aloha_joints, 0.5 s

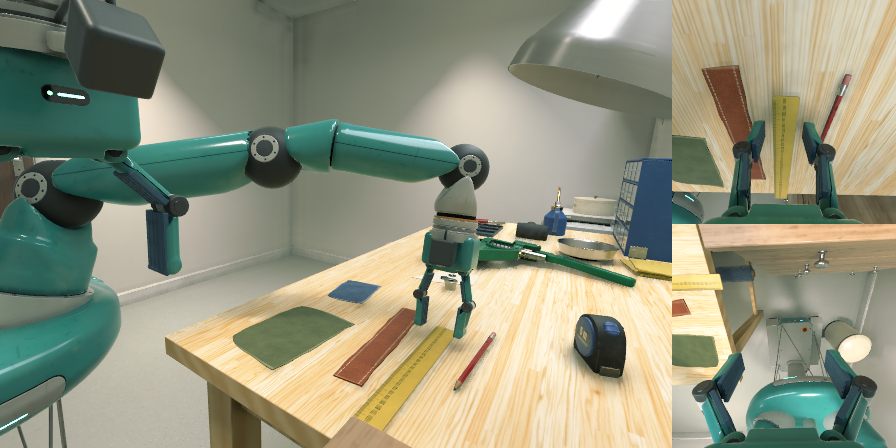R joints -39 46 70 -16 77 44, 479 83 985, 0 0 -100, 0 -100 0, 96. L joints 30 62 27 -10 86 -121, 574 500 830, -1 -16 -99, 100 -2 0, 48. Torso joints 483. Camera 711 20 1068, -56 80 -19, 82 58 3
[0.527, 1.074, 0.468, -0.167, 1.508, -2.112, 0.50, -0.679, 0.812, 1.228, -0.277, 1.337, 0.775, 1.00, 0.483]

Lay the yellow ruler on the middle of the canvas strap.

[0.535, 1.079, 0.508, -0.167, 1.460, -2.111, 0.50, -0.679, 0.813, 1.226, -0.277, 1.338, 0.775, 1.00, 0.483]
